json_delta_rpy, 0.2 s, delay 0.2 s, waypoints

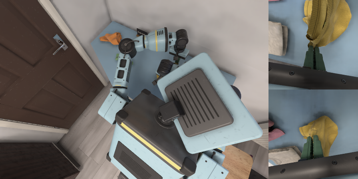R 410 133 967, 26 0 -97, 0 100 0, 4. L 568 137 968, 1 -10 -99, -1 99 -10, 2. Base. Camera 11 3 1746, 25 31 -92, 59 -80 -10

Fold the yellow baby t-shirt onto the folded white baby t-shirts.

{"right": {"position": {"x": 7.5, "y": -8.9, "z": 10.6}, "rotation": {"roll": 0.2, "pitch": 0.2, "yaw": 0.0}}, "left": {"position": {"x": 6.8, "y": 1.7, "z": 10.4}, "grip": 0.03}, "base": {"forward": 0.0, "left": -0.3, "turn_left": 0.0}}
